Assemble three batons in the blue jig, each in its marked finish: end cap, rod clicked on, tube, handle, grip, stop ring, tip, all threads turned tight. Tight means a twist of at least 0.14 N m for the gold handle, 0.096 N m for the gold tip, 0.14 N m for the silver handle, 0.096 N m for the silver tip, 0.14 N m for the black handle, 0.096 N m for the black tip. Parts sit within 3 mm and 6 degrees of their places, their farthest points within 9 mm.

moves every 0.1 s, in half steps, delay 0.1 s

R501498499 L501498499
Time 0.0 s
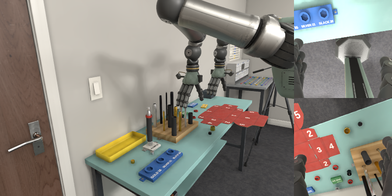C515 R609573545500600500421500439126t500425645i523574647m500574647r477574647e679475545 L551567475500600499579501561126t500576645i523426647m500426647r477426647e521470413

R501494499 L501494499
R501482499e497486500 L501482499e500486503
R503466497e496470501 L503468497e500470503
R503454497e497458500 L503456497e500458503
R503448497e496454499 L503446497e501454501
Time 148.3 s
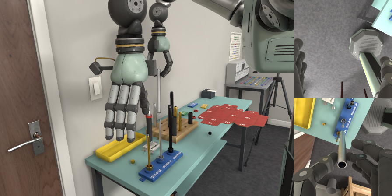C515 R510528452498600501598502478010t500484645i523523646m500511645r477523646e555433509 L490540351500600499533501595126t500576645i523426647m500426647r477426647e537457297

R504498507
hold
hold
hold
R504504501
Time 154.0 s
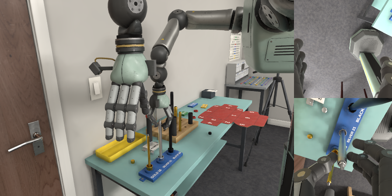C515 R510585455500600502598500478018t500480645i523527647m500515645r477527647e541468506 L490540351500600499533501595126t500576645i523426647m500426647r477426647e537457297

R510422513t500495500m500506501
R519408532i500498500m500505501r500498500e527432535
R530408555m500504501
R542438583i500497500m500503501r500497500
R553474606i500497500r500497500
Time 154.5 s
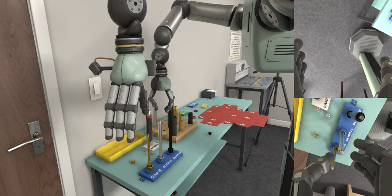C515 R515565464500600502598501478028t500475645i523526647m500521646r477526647e550452520 L490540351500600499533501595126t500576645i523426647m500426647r477426647e537457297

R559496620e568488593
R562508625e578496594
R562514623499500499500e587520597
R563518621e600550604
R562526620500500500500e605560593
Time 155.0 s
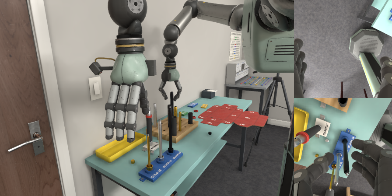C515 R532566500500600501598500478030t500475645i523523647m500523647r477523647e574456548 L490540351500600499533501595126t500576645i523426647m500426647r477426647e537457297

R562536620500500500500e612562580
R556546609e598558557
R549556596500500500500e585560542
R534560568e551550522
R520556539e526542511
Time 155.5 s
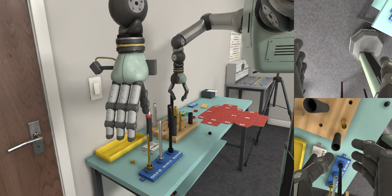C515 R544578526500600500598500478030t500475645i523523647m500523647r477523647e599471563 L490540351500600499533501595126t500576645i523426647m500426647r477426647e537457297

R510542518e511536506
R504528507e501526501
R501512501
hold
hold
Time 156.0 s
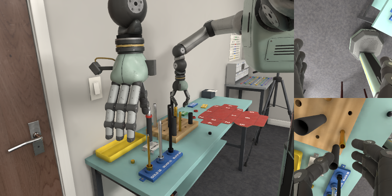C515 R546587530500600500598500478030t500475645i523523647m500523647r477523647e601477563 L490540351500600499533501595126t500576645i523426647m500426647r477426647e537457297

hold
hold
R501498499
R500498497
hold
hold
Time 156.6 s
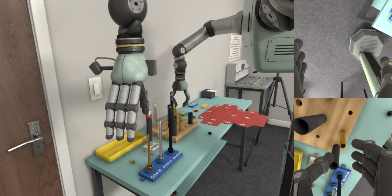C515 R546586530500600501598500478030t500475645i523523647m500523647r477523647e600477563 L490540351500600499533501595126t500576645i523426647m500426647r477426647e537457297

hold
R504506499
R504514499
R503524500
R503534500
R504542499
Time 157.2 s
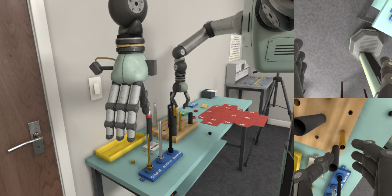C515 R546591530500600501598500478030t500475645i523523647m500523647r477523647e599479563 L490540351500600499533501595126t500576645i523426647m500426647r477426647e537457297

R504544501
R503542500
R503538500
R503528500
R503518500
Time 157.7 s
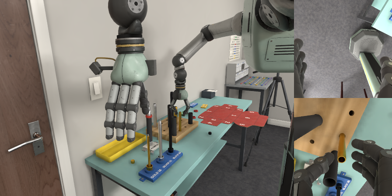C515 R546602530500600500598500478030t500475645i523523647m500523647r477523647e596485562 L490540351500600499533501595126t500576645i523426647m500426647r477426647e537457297

hold
hold
hold
Rt500509500m500485498
Rm500483496
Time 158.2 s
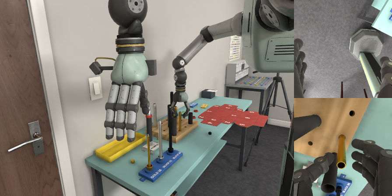C515 R546604530500600501598500478026t500476645i523523647m500520647r477523647e596485562 L490540351500600499533501595126t500576645i523426647m500426647r477426647e537457297

Rm500483495
Rm500484494
Rt500506498m500482491
Rt500509497m500481490
Rt500514496m500482490
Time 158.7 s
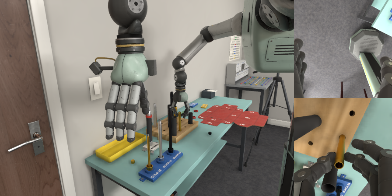C515 R546604530500600500598500478011t500479646i523523647m500508644r477523647e596485562 L490540351500600499533501595126t500576645i523426647m500426647r477426647e537457297

Rt500518494m500482490
Rt500521492
Rt500523490
hold
hold
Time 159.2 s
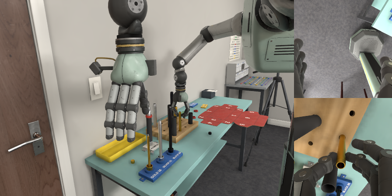C515 R546604530500600500598500478010t500483645i523523647m500511645r477523647e596485562 L490540351500600499533501595126t500576645i523426647m500426647r477426647e537457297

R500486500
R500470500
R503444500
R503418497e516460507
R500394497e518450504
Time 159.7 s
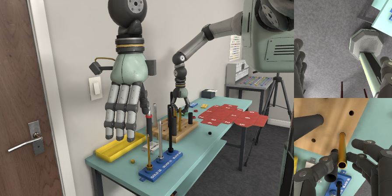C515 R546589529500600500598500478010t500484645i523523647m500512645r477523647e599480563 L490540351500600499533501595126t500576645i523426647m500426647r477426647e537457297

R494378492e518448504
R476380479e489448494
R456390462e459450485
R430412442e422438468
R419436428e401442453
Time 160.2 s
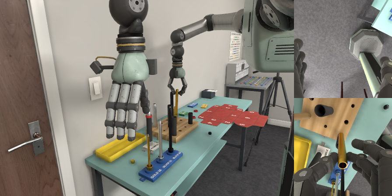C515 R537563522500600500598500478010t500484645i523523647m500512645r477523647e594465560 L491540351500600499533501595126t500576645i523426647m500426647r477426647e537457298

R410448417e394444440
R413458411e396452431
R420462410500500503500e406464427
R424464403e412472421
R436466397500500503500
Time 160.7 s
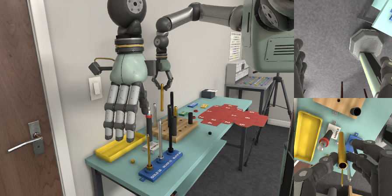C515 R513552497499600501598501478010t500484645i523523647m500512645r477523647e567453541 L490540351500600499533501595126t500576645i523426647m500426647r477426647e537457297

R441466391e427472409
R450470386500500503500e436468403
R458470383e441476400
R470474377500500503500e447488403
R479480379e453496400
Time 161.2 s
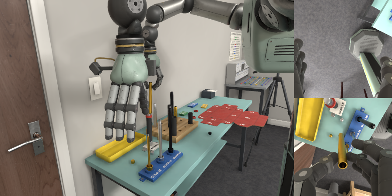C515 R500544465498600502598502478010t500484645i523523647m500512645r477523647e550446515 L490540351500600499533501595126t500576645i523426647m500426647r477426647e537457297

R485488381500500503500
R489496391
R494508407
R497518432
R500522460
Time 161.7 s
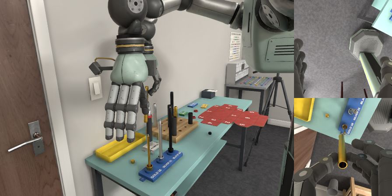C515 R496545437497600502598503478010t500484645i523523647m500512645r477523647e542449493 L490540351500600499533501595126t500576645i523426647m500426647r477426647e537457298

R503520483
R503510497
hold
hold
hold
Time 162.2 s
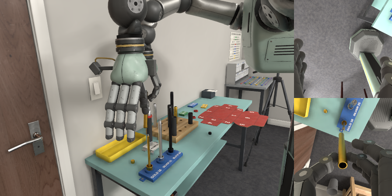C515 R496548435497600502598503478010t500484645i523523647m500512645r477523647e541451491 L490540351500600499533501595126t500576645i523426647m500426647r477426647e537457298

hold
hold
hold
R504498504
hold
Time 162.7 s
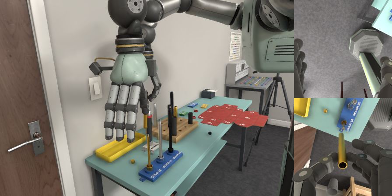C515 R496548435497600501598503478010t500484645i523523647m500512645r477523647e541451491 L490540351500600499533501595126t500576645i523426647m500426647r477426647e537457298

hold
R504498501
hold
R504500501
R504504504499500499500
R503512506500500497500
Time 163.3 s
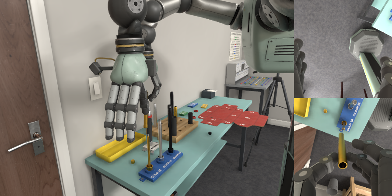C515 R496548435497600501598503478010t500484645i523523647m500512645r477523647e541451491 L490540351500600499533501595126t500576645i523426647m500426647r477426647e537457298

R503518508500500494500
R503522508499500493500
R501522510
R501520510499500496500
R504512507
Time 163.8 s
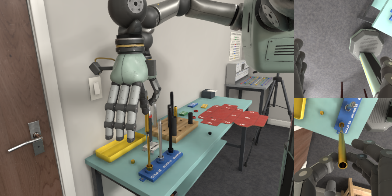C515 R496554437502600501598498478010t500484645i523523647m500512645r477523647e539456491 L490540351500600499533501595126t500576645i523426647m500426647r477426647e537457298

R504506504
hold
hold
hold
R503502503
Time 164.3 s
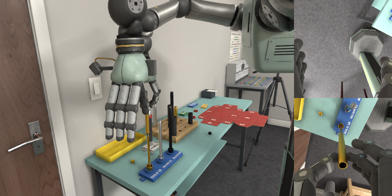C515 R496556437503600500598497478010t500484645i523523647m500512645r477523647e539456491 L490540351500600499533501595126t500576645i523426647m500426647r477426647e537457297

R504504504
R506506503
R504508501
R504510501
R504512501
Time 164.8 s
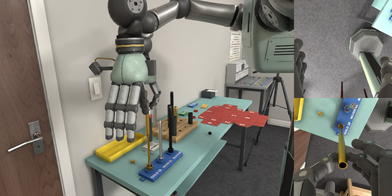C515 R496558437503600500598497478010t500484645i523523647m500512645r477523647e539458491 L490540351500600499533501595126t500576645i523426647m500426647r477426647e537457298

R504514501
R503514503
hold
R503500500
R503498500500500500500
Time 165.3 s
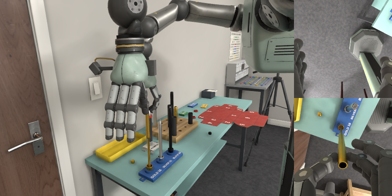C515 R496561438503600500598497478010t500484645i523523647m500512645r477523647e538460491 L490540351500600499533501595126t500576645i523426647m500426647r477426647e537457297

hold
hold
R504504501
R504514501
R503526503
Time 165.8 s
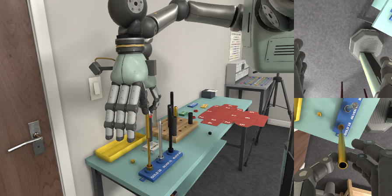C515 R496562437503600500598497478010t500484645i523523647m500512645r477523647e538461491 L490540351500600499533501595126t500576645i523426647m500426647r477426647e537457298

R503536503
R503552503
R501562501
R504574501500500500500e493546482
R504576501e494548480
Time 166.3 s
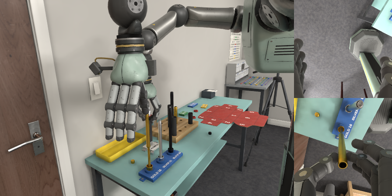C515 R496576437504600500597497478010t500484645i523523647m500512645r477523647e536470488 L490540351500600499533501595126t500576645i523426647m500426647r477426647e537457298

R503574503e494548480
R501568501
R503554503
R504542501e500546492
R503528500e501540496
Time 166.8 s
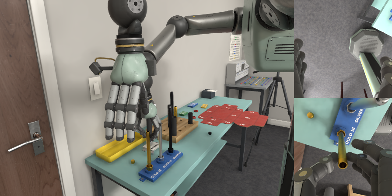C515 R496594438504600501597497478010t500484645i523523647m500512645r477523647e536482485 L490540351500600499533501595126t500576645i523426647m500426647r477426647e537457297

R504518501
R503506503
hold
hold
Rt500499500m500483492
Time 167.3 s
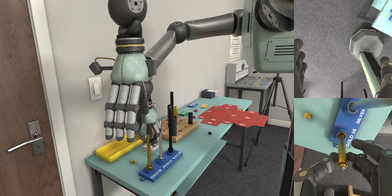C515 R496598438503600500597497478010t500484645i523523647m500512645r477523647e536486485 L490540351500600499533501595126t500576645i523426647m500426647r477426647e537457298

R503498500500502500500t500499500m500494498
Rt500501500m500501500
R504498501500498500500t500503499i500501500r500501500
Rt500502499i500502500m500502500r500502500
R501496501t500500499m500501500
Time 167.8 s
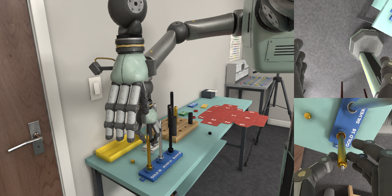C515 R496598437504600501598497478014t500482645i523524647m500514645r477524647e536485485 L490540351500600499533501595126t500576645i523426647m500426647r477426647e537457298

R501484501t500498500i500504500m500503500r500504500
R504466501t500491500i500507500m500510501r500507500
R504438504t500490500m500512501
R507414513i500503500m500509501r500503500
R514398540
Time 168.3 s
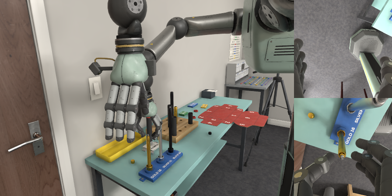C515 R496585438503600501598497478033t500474645i523531647m500524646r477531647e536477489 L490540351500600499533501595126t500576645i523426647m500426647r477426647e537457298

R524398572i500498500r500498500
R533418606
R540444627i500497500r500497500
R543464635i500497500r500497500
R543476638e560470604
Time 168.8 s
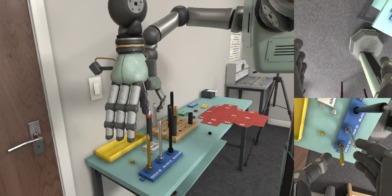C515 R505566467503600500598497478036t500472645i523528647m500526647r477528647e546463518 L490540351500600499533501595126t500576645i523426647m500426647r477426647e537457298

R545484637500500500500
R545486637
R546488638500500500500
R545488640e584488577
R545488637e585490567
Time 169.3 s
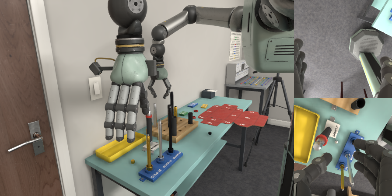C515 R516563505503600500598498478036t500472645i523527647m500526647r477527647e568458544 L490540351500600499533501595126t500576645i523426647m500426647r477426647e537457297

R545488640500500503500e589494560
R545492640
R545492637
R543494638
R543496638501500501500
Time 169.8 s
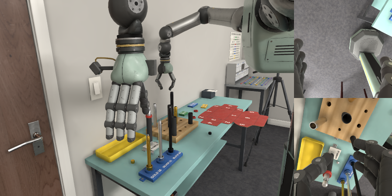C515 R527560543501600500598499478036t500472645i523527647m500526647r477527647e593459559 L490540351500600499533501595126t500576645i523426647m500426647r477426647e537457297

R543500635
R542502634501500501500
R542508631
R539514620500500500500
R532522599e506528506
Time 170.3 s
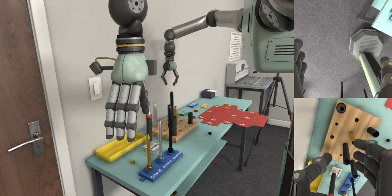C515 R538562580501600500598499478036t500472645i523527647m500526647r477527647e605463563 L490540351500600499533501595126t500576645i523426647m500426647r477426647e537457297

R522526572501500501500e499530504
R516526544
R507520521
R503510506
hold
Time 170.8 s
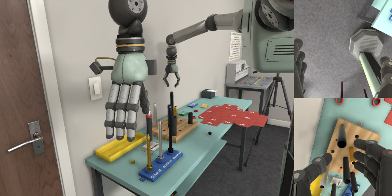C515 R541569592500600500598500478036t500472645i523527647m500526647r477527647e605468564 L490540352500600499533501595126t500576645i523426647m500426647r477426647e537457297

hold
hold
hold
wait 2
R501498496
hold
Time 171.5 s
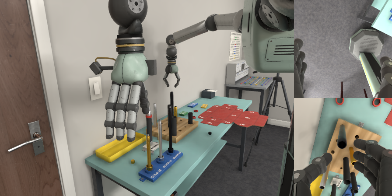C515 R541569591500600500598500478036t500472645i523527647m500526647r477527647e605468564 L490540352500600499533501595126t500576645i523426647m500426647r477426647e537457297

hold
hold
R501504499
R503512500
R501524501e492520500
R503534503e487526499
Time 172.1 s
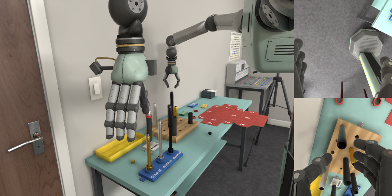C515 R541573591500600500598500478036t500472645i523527647m500526647r477527647e604470564 L490540351500600499533501595126t500576645i523426647m500426647r477426647e537457297

R503542503e483526497
R503542500e487528499
R503542500e489530500
R503538500e487526499
R501526499
